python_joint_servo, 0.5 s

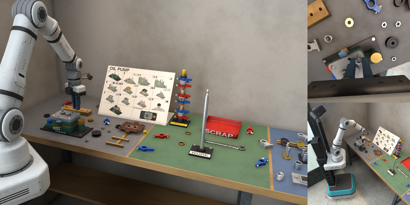R joints -36 28 110 0 43 -154, 464 292 922, 0 0 -100, 17 -99 0, 16. Torso joints 483. Base. Camera -112 -967 1459, 62 70 -35, 76 -65 3
arm.servo_j([-0.625, 0.480, 1.912, 0.004, 0.748, -2.688])
arm.gripper.move(0.016)
torso.move(0.483)
base.move(0.000, 0.000, 0.000)

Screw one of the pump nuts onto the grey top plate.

arm.servo_j([-0.624, 0.515, 1.925, 0.004, 0.699, -2.688])
arm.gripper.move(0.000)
